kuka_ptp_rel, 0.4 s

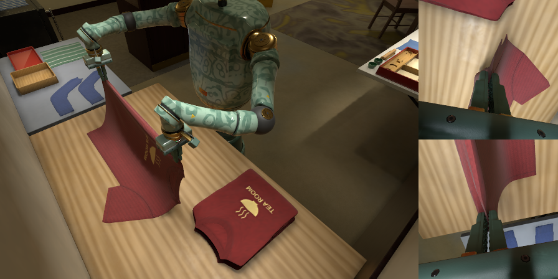R joints 75 52 -63 92 123 -127 -7, 496 -326 286, 1 0 -100, 100 -2 1, 5. L joints 69 45 -54 89 123 -137 -3, 508 304 282, 0 1 -100, 100 -1 0, 4. Torso joints 418. Base. Camera 771 786 949, -44 -52 -73, -77 64 0

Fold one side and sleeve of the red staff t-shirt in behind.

R: PTP_REL {A1 -2.07, A2 2.14, A3 0.64, A4 4.00, A5 -1.83, A6 2.19, A7 0.27}
R: GRIP(6.7)
L: PTP_REL {A1 -2.28, A2 2.04, A3 0.72, A4 4.23, A5 -1.49, A6 1.88, A7 0.40}
L: GRIP(0.0)
